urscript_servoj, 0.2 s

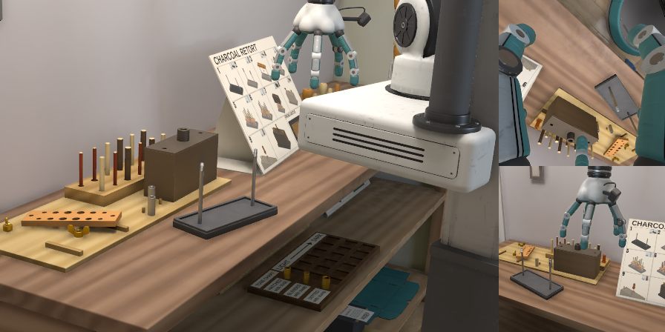R joints 31 15 117 0 48 -120, 448 -238 266, 0 0 -100, 3 100 0, 153, tips 0 -85 147, 80 -26 147, 50 68 147, -50 68 147, -80 -26 147. Torso joints 745. Base. Camera -531 1188 580, 60 -75 -29, -77 -64 6
servoj([0.5485, 0.2663, 2.0454, -0.0027, 0.8311, -2.0894])
rq_move(8)
set_thumb([0.000, -0.085, 0.147])
set_index([0.080, -0.026, 0.147])
set_middle([0.050, 0.068, 0.147])
set_ring([-0.050, 0.068, 0.147])
set_little([-0.080, -0.026, 0.147])
set_torso([0.745])
set_base([0.000, 0.000, 0.0000])

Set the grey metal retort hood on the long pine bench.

servoj([0.4582, 0.2931, 2.0032, -0.0025, 0.8474, -1.9209])
rq_move(36)
set_thumb([0.000, -0.075, 0.147])
set_index([0.070, -0.023, 0.147])
set_middle([0.044, 0.060, 0.147])
set_ring([-0.044, 0.060, 0.147])
set_little([-0.070, -0.023, 0.147])
